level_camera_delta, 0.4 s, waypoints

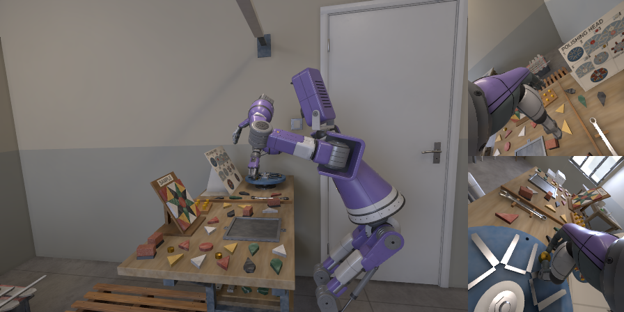R 120 407 1718, 0 100 1, -37 1 -93, 9, tips 17 29 106, 18 63 108, 6 43 69, -10 41 61. L 61 137 1447, 0 100 0, 98 0 -21, 96, tips 15 12 123, 21 -106 124, 4 -106 125, -13 -107 122. Base. Camera 480, -1 15 99, 100 5 0

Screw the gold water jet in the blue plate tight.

R502501501500594501491t502510496i502488494m500500495r500501495 L500500500 B500500500
